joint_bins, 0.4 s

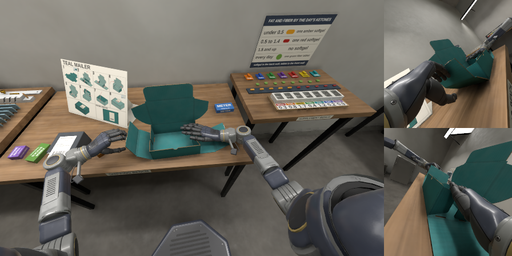R joints 50 33 -65 61 112 -69 -88, 506 -92 11, 8 66 -74, 33 68 65, 27, tips 50 105 74, 26 141 100, 4 154 102, -17 145 97, -40 123 85. L joints 60 31 -45 63 110 -84 -94, 513 230 76, 35 -69 -63, -28 56 -78, 47, tips 15 -15 125, 21 -77 125, 4 -77 125, -12 -78 122, -27 -80 109. Torso joints 565. Base. Head -9 50. Camera 107 -11 622, 63 -10 -77, -16 -99 0

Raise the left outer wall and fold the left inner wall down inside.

128 128 128 127 128 128 127 72 128 128 128 128 128 128 128 128 128 128 128 128 128 128 128 119 112 120 140 132 144 123 121 128 127 127 128 129 128 128 129 128 128 128 128 128 128 128 129 128 128 128 128 128
